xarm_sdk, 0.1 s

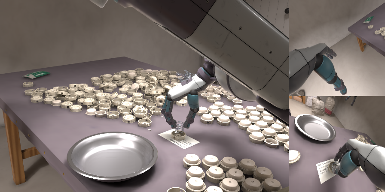R 280 -721 759, 1 0 -100, 73 69 1, 22, tips 22 36 153, 30 77 154, 5 79 154. L 775 -37 947, 0 0 -100, -100 0 0, 119, tips 21 14 152, 30 -130 154, 6 -130 154. Camera -332 -60 1176, 73 -60 -34, -63 -78 2
right.set_servo_cartesian([279.9, -720.6, 759.5, 179.6, 0.4, 133.4])
right.set_gripper_position(157)
right.move_thumb(21.5, 35.6, 152.8)
right.move_index(30.1, 77.4, 154.0)
right.move_middle(5.3, 78.6, 154.2)
left.set_servo_cartesian([774.9, -37.0, 946.7, 180.0, 0.0, -90.0])
left.set_gripper_position(850)
left.move_thumb(21.4, 13.5, 151.9)
left.move_index(29.9, -129.6, 153.6)
left.move_middle(5.8, -130.1, 154.5)

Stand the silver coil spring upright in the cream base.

right.set_servo_cartesian([280.2, -719.8, 747.6, 179.6, 0.5, 133.4])
right.set_gripper_position(47)
right.move_thumb(21.6, 40.5, 151.7)
right.move_index(29.9, 74.7, 153.2)
right.move_middle(5.6, 75.8, 153.3)
left.set_servo_cartesian([774.9, -37.1, 946.7, 180.0, 0.0, -90.0])
